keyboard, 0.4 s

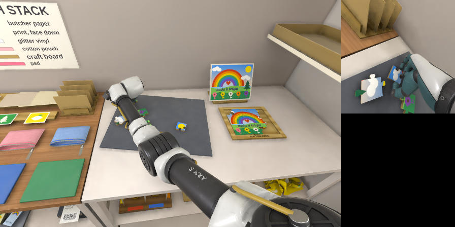R -189 567 627, 0 100 -1, -47 1 88, 30, tips 16 16 107, 16 78 107, 6 44 74, -10 40 66, -22 39 60. Base. Head -35 38. Camera 579, 4 68 73, 100 -5 0

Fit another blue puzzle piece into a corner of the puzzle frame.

> f5 x1
